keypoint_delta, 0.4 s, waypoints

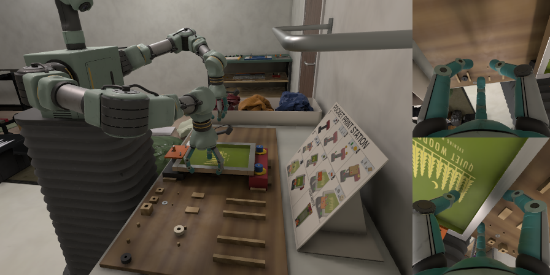R -23 436 787, 3 99 15, -21 15 -97, 87, tips 0 -51 146, 45 25 147, -45 26 147. L 33 380 1140, 0 100 0, 14 0 -99, 36, tips 0 26 146, 22 -13 147, -22 -13 146. Base. Camera 521, -2 39 92, 100 6 0

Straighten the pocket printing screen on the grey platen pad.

R470500500499501496501499504t500500500i500500500m500497500 L500500500499500505500500496t500500500i500500500m500500500 B500499500
